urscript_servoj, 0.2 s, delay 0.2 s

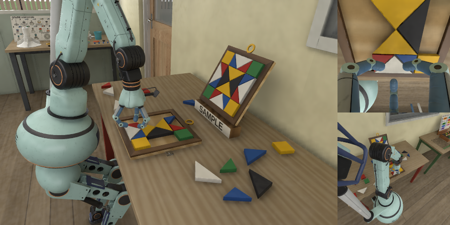R joints 59 1 134 15 40 48, 149 -272 869, 0 0 -100, -48 -87 0, 42, tips 0 -29 133, 25 15 133, -25 14 133. Torso joints 155. Base. Camera -36 -1009 1323, 36 81 -47, 92 -39 2
servoj([1.0379, 0.0187, 2.3465, 0.2648, 0.6902, 0.8414])
rq_move(180)
set_thumb([0.000, -0.029, 0.133])
set_index([0.025, 0.015, 0.133])
set_middle([-0.025, 0.014, 0.133])
set_torso([0.155])
set_base([0.000, 0.000, 0.0000])

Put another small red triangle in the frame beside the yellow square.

servoj([0.7591, -0.1321, 2.4581, 0.2136, 0.6782, 0.9535])
rq_move(185)
set_thumb([0.000, -0.028, 0.133])
set_index([0.024, 0.014, 0.132])
set_middle([-0.024, 0.014, 0.132])
set_base([0.000, 0.000, 0.0001])
